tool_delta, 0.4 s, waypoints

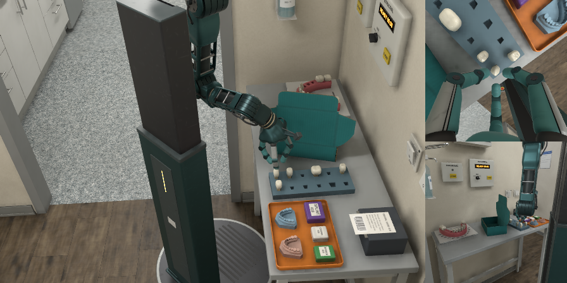R 138 1040 1141, 10 98 -15, -92 3 -39, 28, tips 0 -22 153, 19 11 153, -19 11 153. Base. Camera 1135, -5 63 77, 100 7 0

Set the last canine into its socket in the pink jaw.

R492501541500499501501t500500500i500500500m499500500 B500500500
